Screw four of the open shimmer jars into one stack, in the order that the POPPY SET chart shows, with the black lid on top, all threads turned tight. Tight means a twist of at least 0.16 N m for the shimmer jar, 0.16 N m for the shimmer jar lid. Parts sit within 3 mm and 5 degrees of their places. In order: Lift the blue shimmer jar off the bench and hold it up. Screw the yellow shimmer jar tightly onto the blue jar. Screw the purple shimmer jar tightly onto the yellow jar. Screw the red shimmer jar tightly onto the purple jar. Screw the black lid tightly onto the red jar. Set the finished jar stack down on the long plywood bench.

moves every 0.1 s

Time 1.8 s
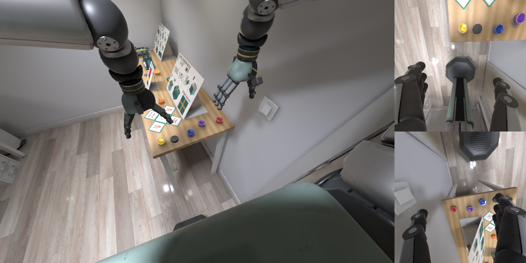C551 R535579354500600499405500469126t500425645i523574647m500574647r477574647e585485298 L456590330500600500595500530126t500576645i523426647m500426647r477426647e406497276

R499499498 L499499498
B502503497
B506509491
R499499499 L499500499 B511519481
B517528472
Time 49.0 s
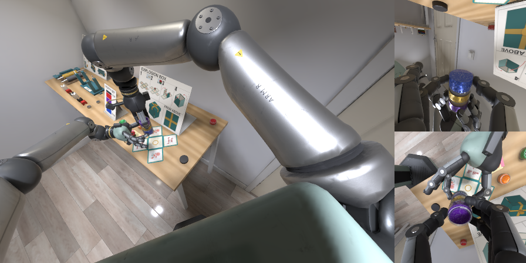C551 R439608352501600500449501586045t500468645i523518645m500530647r477522646e507522320 L439624352600497504496502600040t500531644i523422645m500473646r477422645e386581278

R502501498500498500500t500499500i500502500m500501500r500501500
R502500499500495500500t500499500r500501500
R502500499500477501500t500497500i500504500m500503500r500503500
R502500499500458501500t500493500i500511501m500507500r500511500e498490494
R503499500501448500500t500492500i500516502m500507500r500513501
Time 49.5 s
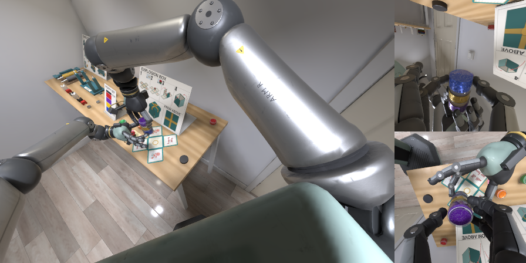C551 R440608352500600500417501556054t500464645i523525645m500535647r477528646e507519319 L439623352600496504496502600040t500531644i523422645m500473646r477422645e386581278

R502498499501445500500t500495500m500504500
R501498498500444500500t500499500m500501500
R501499498500443500500t500501500i500504500
R502499499500444501500e498497497
R503499498500443501500e499502501
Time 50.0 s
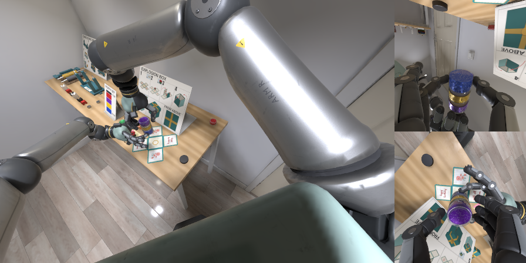C551 R440608352500600499410500456059t500461645i523536647m500537647r477536647e507513316 L439623352600496504496502600040t500531644i523422645m500473646r477422645e386581278

R503499499500443500500e498504501
R502499499501443500500e496504500
R501499498501444500500e497503500
R502499498501444500500e497502499
R502499499500443500500e497503500
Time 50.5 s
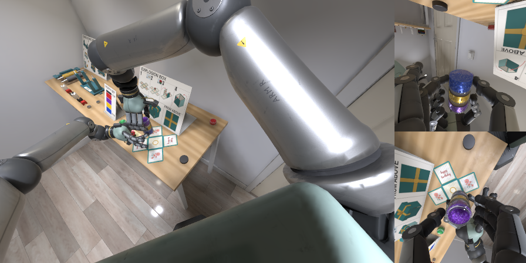C551 R440608351500600500496500400058t500461645i523536647m500537647r477536647e507513316 L439623352600496504496502600040t500531644i523422645m500473646r477422645e386581278

R503499499500444500500e497503500
R502499499501444500500e497502499
R503500499501443500500e497502499
R502499499501443500500e497503500
R502499499501445500500e497501499
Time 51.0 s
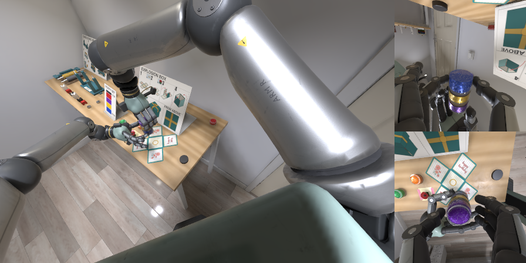C551 R440608351500600500585500447058t500461645i523536647m500537647r477536647e507513316 L439623352600496504496502600040t500531644i523422645m500473646r477422645e386581278

R502499500500453500500e497504500
R502499500500464500500e497507503
R502499499500480500500
R502499499500494500500
hold
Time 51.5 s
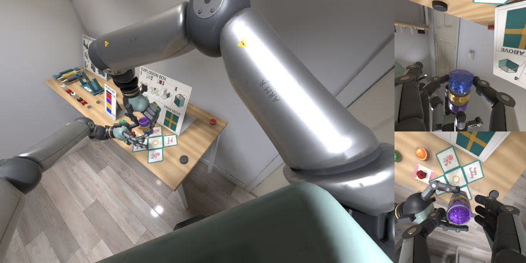C551 R440609351500600500599500489058t500461645i523536647m500537647r477536647e507514317 L439624352600497504496502600040t500531644i523422645m500473646r477422645e386581278

hold
Rt500502500i500498500m500498500r500498500
R502499499501501500500t500505500i500495500m500495500r500495500
R502499499501502500500t500509500i500491500m500491500r500491500
R502499499500506500500t500511500i500489500m500489500r500489500
R502500499499524501500t500502500i500499500m500499500r500499500
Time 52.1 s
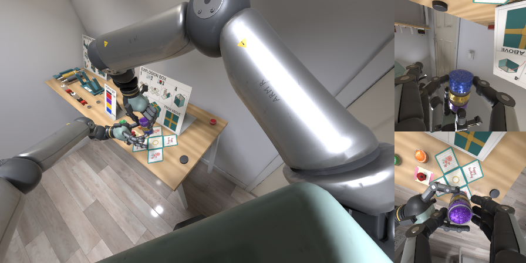C551 R440608352501600500598500480045t500468645i523527647m500530647r477527647e507514317 L439624352600497504496502600040t500531644i523422645m500473646r477422645e386581278

R502500499500544501500t500505498i500499499m500498499r500499499
R502500499500555500500t500509497i500498499m500495498r500498499
R502500498499559500500t500513496i500495498m500493498r500495498
R501500498499559500500t500511497i500496499
R501499498500558500500t500512497i500495499m500490498r500495499e494511501
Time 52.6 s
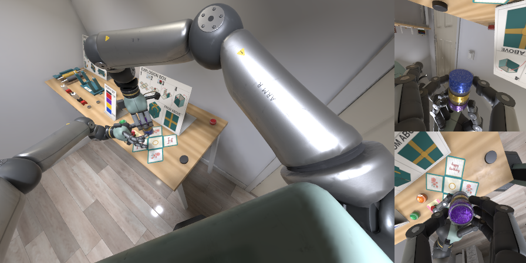C551 R440609352500600500532500405043t500471644i523524645m500531646r477524645e508522321 L439624352600497504496502600040t500531644i523422645m500473646r477422645e386581278

R501499497500559500500t500511498e496505499
R501499497500558500500i500497500m500489498e497500497
R502499498499559501500t500512497e497501499
R501500498500558501500e497504500
R502500498500557500500e497505500
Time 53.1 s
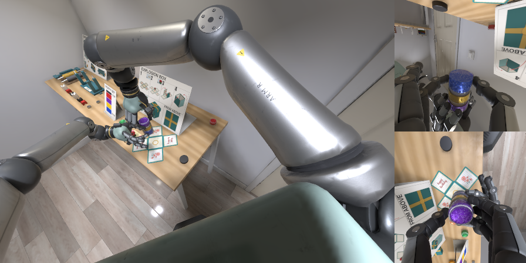C551 R440609352500600500431500428042t500471644i523523645m500530646r477521645e508522321 L439624352600497504496502600040t500531644i523422645m500473646r477422645e385581278

R501499498499555500500e496502498
R501499498499556501500r500499500e497501499
R501499498500556500500e496502498
R502500498500556500500e497503499
R502500499500556501500t500513497i500497499m500487498r500498500e499503501
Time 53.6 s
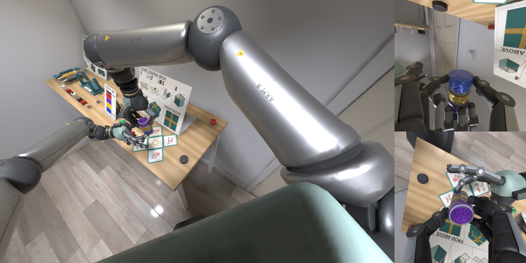C551 R440609352500600500403500523042t500471644i523523645m500531646r477521645e507522321 L439624352600496504496502600040t500531644i523422645m500473646r477422645e386581278

R502499499500556501500e498502500
R502499499500556500500e497503499
R502499499500550500500e496503499
R502500499500541501500
R502500499500526500500t500510498m500488498r500499500
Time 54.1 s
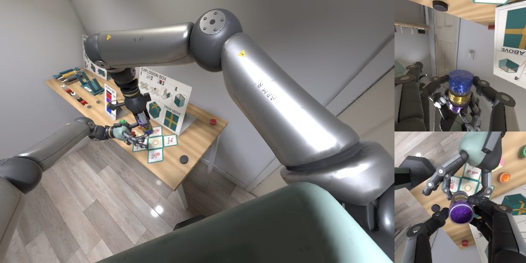C551 R440609352500600500456500590042t500471644i523523645m500531647r477521645e508523322 L439624352600496504496503600040t500531644i523422645m500473646r477422645e386581278

R502499500500511500500t500511498m500487498
Rt500512497r500498499
hold
Rt500513497
Rt500515496i500496499m500487497
R502500500500502500500m500486497r500498500
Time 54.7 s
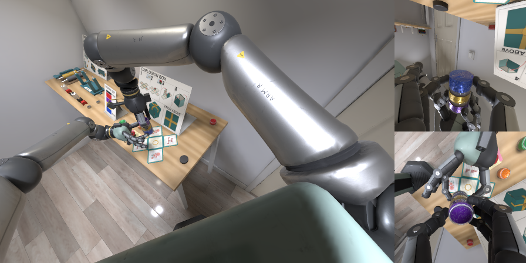C551 R440609352500600500460500592042t500471645i523522645m500530647r477520645e508524322 L439624352600496503497503600040t500531644i523422645m500473646r477422645e386580279

R502500500500505500500e496500497
R502500499500508500500e498496496
R502499499500509501500
R502499499500509500500
R502500500500506500500
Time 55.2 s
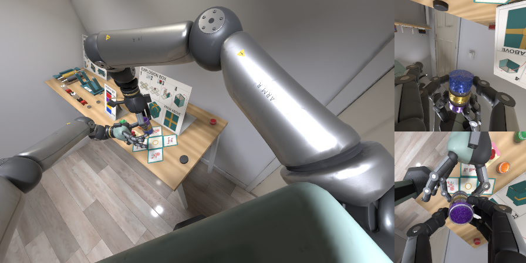C551 R440609352500600500472500596042t500471645i523522645m500530647r477520645e508523322 L439624352600496503497503600040t500531644i523422645m500473646r477422645e386580279

hold
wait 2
R502499499t500511497i500497499m500490498
R502498499t500503500i500499500m500497500r500499500
Rt500499500i500501500m500501500r500501500
R502496499
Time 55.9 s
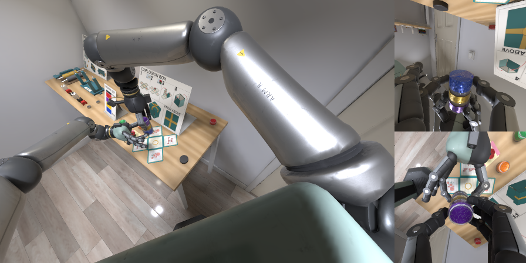C551 R440608352500600500473500596044t500470645i523522645m500531647r477520645e508523321 L439623352600496503497503600040t500531644i523422645m500473646r477422645e386580279

R502488499t500500499i500502500m500501500r500502500
R505480501501499500500t500500499m500501500
R520477509501489500500t500497500i500504500m500503500r500504500
R538479519500477500500t500493500i500509501m500506500r500510501
R555491522500464500500t500490500i500513501m500509499r500515501e545480513
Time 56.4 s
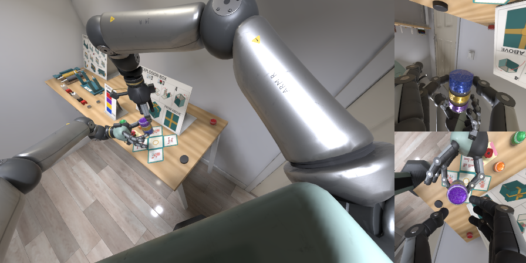C551 R448600357500600501457499590050t500467645i523527646m500534647r477525646e516516323 L439624352600496504496502600040t500531644i523422645m500473646r477422645e386581279

R564503521500453500500t500488500i500515501m500511499r500517501e552482513
R567510521500447500500t500488500i500514500m500511499r500516500e552486511
R564514521500446500500t500488500i500513500m500511500r500514500e545491508
R561520524500446499500t500492500i500509500m500507500e537496506
R558525527501446499500m500503500e528501505
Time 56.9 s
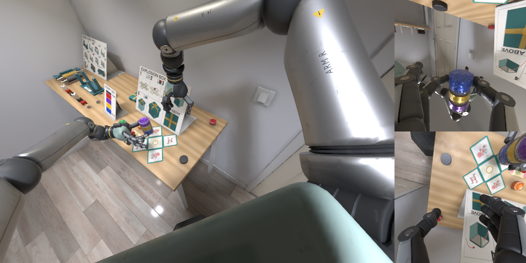C551 R481606368499600500402499518081t500451645i523546647m500549647r477547647e542509328 L438624352600497504496502600040t500531644i523422645m500473646r477422645e385581278

R555529530501446500500e520504505
R552532531500446500500m500499500
R548533531501448499500
R543533530501451499500
R542537530501450499500
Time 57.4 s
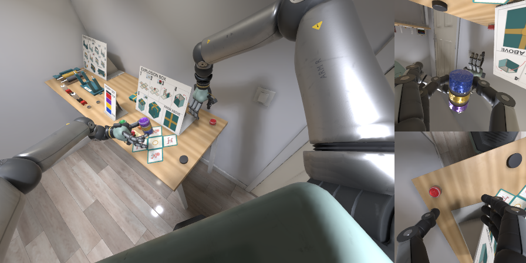C551 R507623385500600499430499429082t500450645i523548647m500549647r477549647e551514331 L438624352600497504496502600040t500531644i523422645m500473646r477422645e385581278

R541540529501449500500
R537540526501456500500
R531539522501466499500
R520530514501479499500e500535509
R510520507e501528506
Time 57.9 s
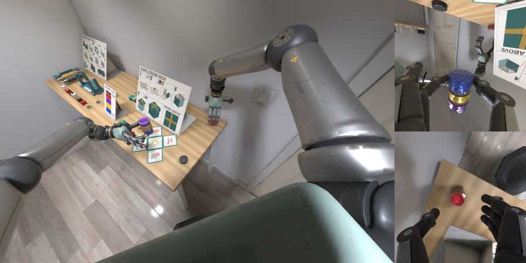C551 R524644398500600499492499400082t500450645i523548647m500549647r477549647e556533338 L438624352600497504496502600040t500531644i523422645m500473646r477422645e385581278

R504510502e499520504
R501504500500500500500e498512502
hold
R501499499
R501499498
hold
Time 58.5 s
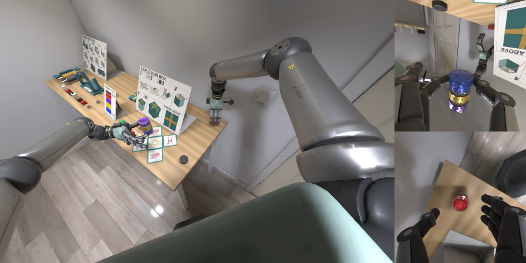C551 R526647399500600499493499400082t500450645i523548647m500549647r477549647e557538339 L438624352600497504496502600040t500531644i523422645m500473646r477422645e385581278

Rt500501500i500499500m500499500r500499500
R500502499t500504500i500496500m500496500r500496500
R499506498t500508500i500492500m500492500r500492500
R499512498t500511500i500490500m500490500r500490500e498518503
R499517498501500500500t500510500i500489500m500488500r500489500e499523503
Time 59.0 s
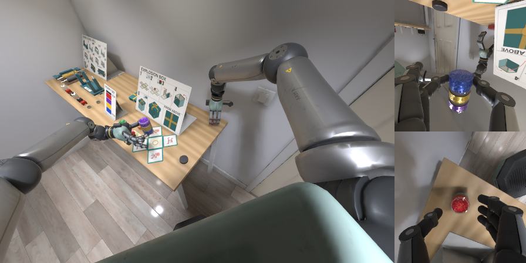C551 R525651399500600499493499400066t500457645i523540647m500541647r477541647e557541339 L438624352600497504496502600040t500531644i523422645m500473646r477422645e385581278

R500520498i500488500m500488500r500488500e496525502
R500519499t500507500i500488500m500488500r500488500e495523503
R500514499t500509500i500488500m500488500r500488500e495519502
R500510498t500511500i500495500m500495500r500495500e496515502
Rt500511500i500495500m500499500r500495500 Le503499504
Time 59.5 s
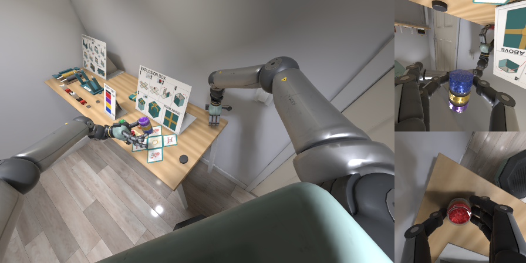C551 R525658399500600500493500400044t500467645i523526647m500529647r477526647e557549340 L438622352600497504496502600040t500531644i523422645m500473646r477422645e385580278

Rt500503499i500499499m500497499r500499499
R500501498t500506498i500496499m500492498r500496499
R501501498t500510496i500494498m500487497r500494498
Rt500512497
Rt500513497i500494499m500486498r500494499
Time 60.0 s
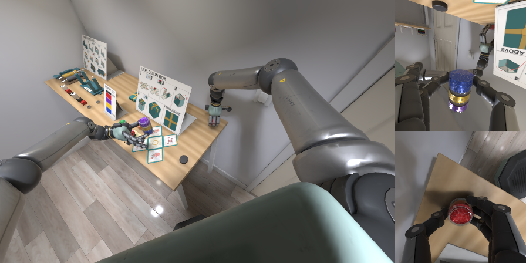C551 R525659399500600500493500400043t500470644i523520645m500530646r477522645e557550340 L438624352600497504496502600040t500531644i523422645m500473646r477422645e385581278

Rt500513497m500485497
hold
Rr500495499
R500493498e500503501
R499485497501500501500e506500499
R492471490501492501500e511490499
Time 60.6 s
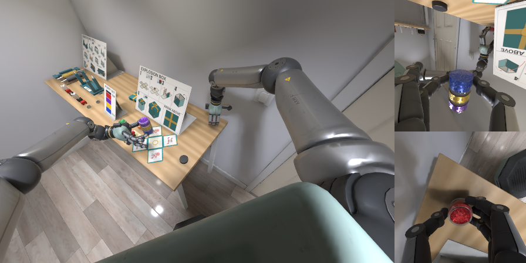C551 R524655398499600500495500400042t500470644i523518645m500529647r477521646e559551339 L438624352600497504496502600040t500531644i523422645m500473646r477422645e385581278

R483456480500481500500e509478498
R473454470500468499500e502471497
R466456465500456500500e496466496
R464462461499450500500e490467495
R463464461500448500500
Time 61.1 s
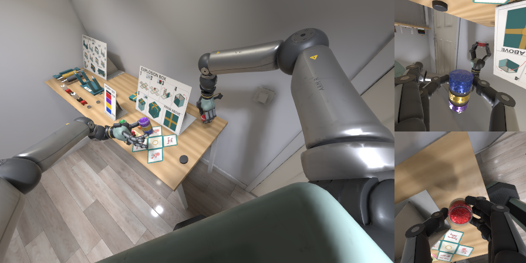C551 R508632382499600500563501423042t500470644i523518645m500529647r477521646e563533337 L438623352600497504496502600040t500531644i523422645m500473646r477422645e385581278

R461466463500448499500
R460466465499448499500
R457466468499448500500
R454465470500447500500
R453466474500448500500
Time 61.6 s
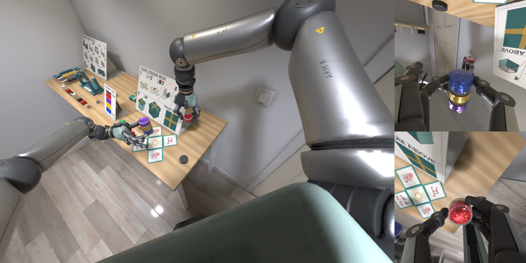C551 R485614365500600500599500510042t500470644i523518645m500529647r477521646e550517333 L438623352600497504496502600040t500531644i523422645m500473646r477422645e385581278

R451465478500448500500e456473482
R451466482500449500500e453475478
R450467484500448500500e450480475
R447468485500447500500e447484471
R446470485500447501500e446488468
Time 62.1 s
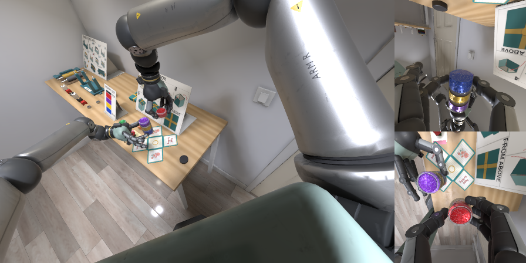C551 R457597356501600500548500588042t500470644i523518645m500529647r477521646e525504320 L439624352600496504496502600040t500531644i523422645m500473646r477422645e386581278

R451479485500456501500
R458491485500466500500
R473502490500480500500
R489509495500492501500
R501508499
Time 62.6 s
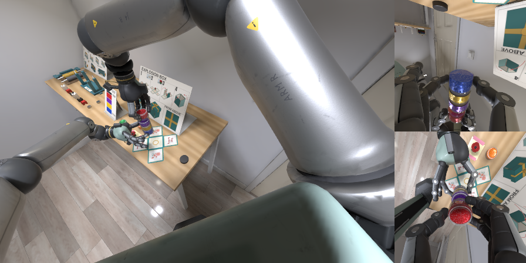C551 R441596352501600499506501600042t500470644i523518645m500529647r477521646e508504310 L439624352600496504496502600040t500531644i523422645m500473646r477422645e386581278

R503504499
R502501499
hold
hold
hold
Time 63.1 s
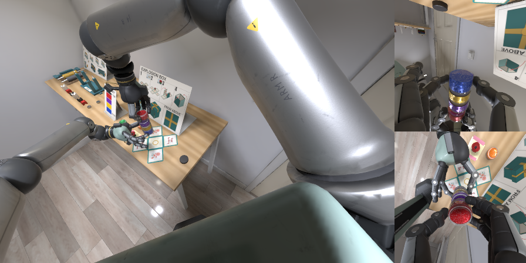C551 R441597352500600499506501600042t500470644i523518645m500529647r477521646e508505311 L439624352600496504496502600040t500531644i523422645m500473646r477422645e386581278

hold
hold
hold
hold
R499501499
R497503500
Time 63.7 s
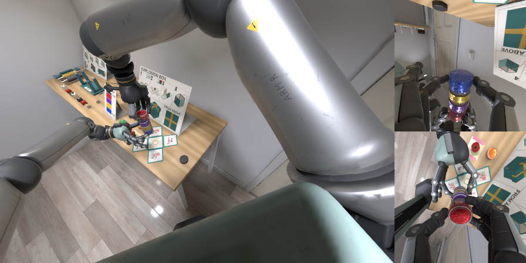C551 R440597352500600499506501600042t500470644i523518645m500529647r477521646e507505311 L439624352600497504496502600040t500531644i523422645m500473646r477422645e386581278

R498504500
R500504500
R502504499
R502504499
R502503499
